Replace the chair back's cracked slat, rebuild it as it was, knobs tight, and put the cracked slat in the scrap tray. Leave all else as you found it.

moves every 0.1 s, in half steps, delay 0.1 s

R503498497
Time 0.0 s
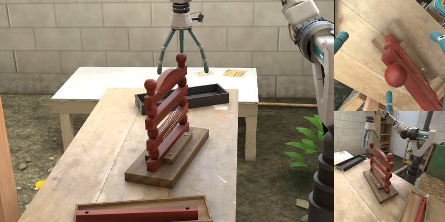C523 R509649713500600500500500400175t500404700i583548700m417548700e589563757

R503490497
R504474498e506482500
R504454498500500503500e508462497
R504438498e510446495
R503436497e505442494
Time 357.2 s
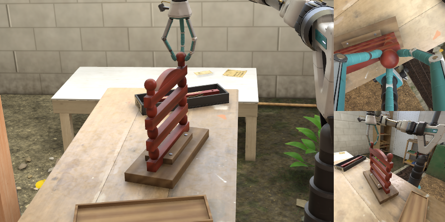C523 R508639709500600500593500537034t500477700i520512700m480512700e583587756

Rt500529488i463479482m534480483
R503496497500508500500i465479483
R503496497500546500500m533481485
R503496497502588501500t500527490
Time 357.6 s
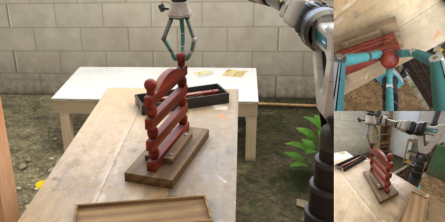C523 R508639709500600500594500534031t500479698i519511699m482511699e583587756

R503496497502620501500m532480485
R504496498502630501500e510496503
R504496498499632502500
R503496497499634502500
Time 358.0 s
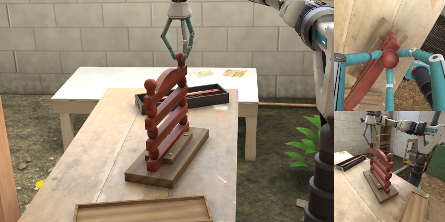C523 R508639709500600500594500465031t500478698i519511699m482511699e583587756

R503496497500634500500
R503496497500634500500
R503496497500634500500e503496500
R503496497500634500500
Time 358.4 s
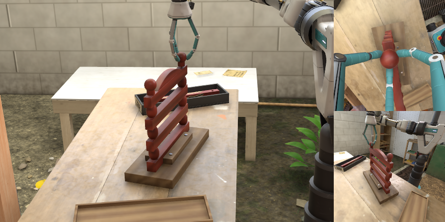C523 R508639709500600500538500408031t500478698i519511699m482511699e584587756

R503496497500632500500
R503496497500632500500
R503496497500634500500e504498501
R503496497500634500500i465481484
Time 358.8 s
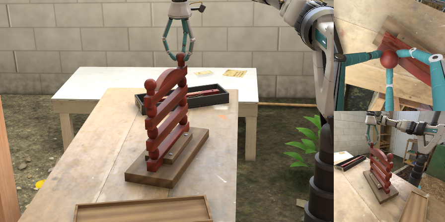C523 R508639709500600500459500409031t500479698i519511699m482511699e584586756

R503496497500634500500
R503496497500634500500e503496500
R503496497500634500500
R501496496501632498500
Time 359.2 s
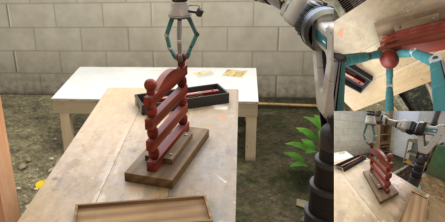C523 R508639709500600500409500458031t500479698i519511699m481511699e584586757

R503496497500632500500
R503496497500634500500t500526491i465480484m533479484e504498501
R503496497500634500500
R503496497500634500500
